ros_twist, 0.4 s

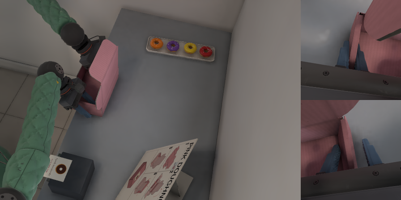R 679 142 834, 61 -10 -79, -17 -99 0, 47. L 710 341 829, 61 -11 -79, -18 -98 0, 9. Base. Camera 879 -497 1889, 2 56 -83, 99 8 8

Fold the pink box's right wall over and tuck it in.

right_twist: {linear: {x: 0.002, y: 0.000, z: -0.002}, angular: {x: 0.00, y: 0.00, z: 0.00}}
right_gripper: {position: 0.034}
left_twist: {linear: {x: 0.000, y: 0.000, z: 0.000}, angular: {x: 0.01, y: 0.00, z: 0.01}}
left_gripper: {position: 0.006}
cmd_vel: {linear: {x: 0.000, y: 0.000}, angular: {z: 0.000}}
